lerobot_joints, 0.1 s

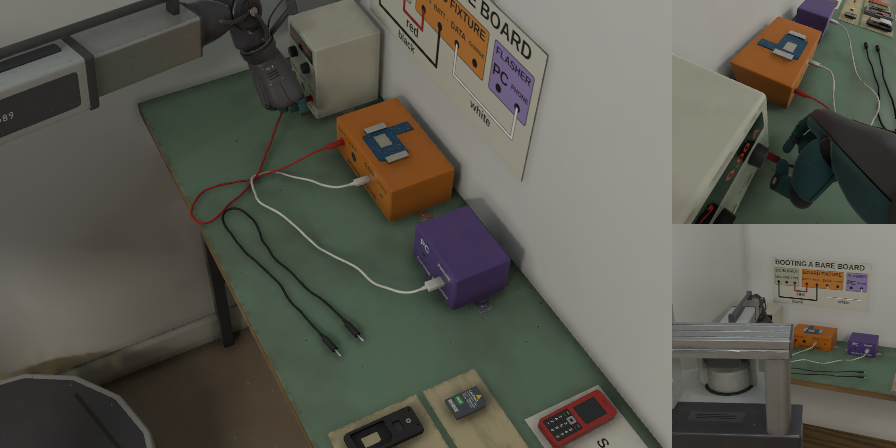R joints -1 82 182 -21 -70 123, 783 -36 901, 45 25 -85, -24 -89 -39, 0, tips 16 34 105, 19 59 105, 7 32 72, -8 29 66, -18 31 58. Torso joints 702. Camera -9 -1044 1994, 44 50 -75, 74 -67 -1
{"j1.pos": -1.5, "j2.pos": 82.0, "j3.pos": 182.3, "j4.pos": -21.0, "j5.pos": -70.3, "j6.pos": 122.6, "grip.pos": 0, "thumb_x.pos": 16.3, "thumb_y.pos": 33.5, "thumb_z.pos": 104.8, "index_x.pos": 18.7, "index_y.pos": 59.4, "index_z.pos": 105.0, "middle_x.pos": 6.8, "middle_y.pos": 32.2, "middle_z.pos": 71.8, "ring_x.pos": -8.0, "ring_y.pos": 28.9, "ring_z.pos": 65.9, "little_x.pos": -17.8, "little_y.pos": 31.1, "little_z.pos": 57.5, "t1.pos": 702.1}

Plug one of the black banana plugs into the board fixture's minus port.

{"j1.pos": -1.7, "j2.pos": 82.8, "j3.pos": 168.3, "j4.pos": -21.0, "j5.pos": -71.1, "j6.pos": 122.5, "grip.pos": 10, "thumb_x.pos": 17.3, "thumb_y.pos": 25.5, "thumb_z.pos": 105.3, "index_x.pos": 17.9, "index_y.pos": 68.1, "index_z.pos": 105.7, "middle_x.pos": 6.8, "middle_y.pos": 33.8, "middle_z.pos": 79.9, "ring_x.pos": -8.0, "ring_y.pos": 30.0, "ring_z.pos": 70.3, "little_x.pos": -17.2, "little_y.pos": 30.7, "little_z.pos": 64.2, "t1.pos": 702.0}
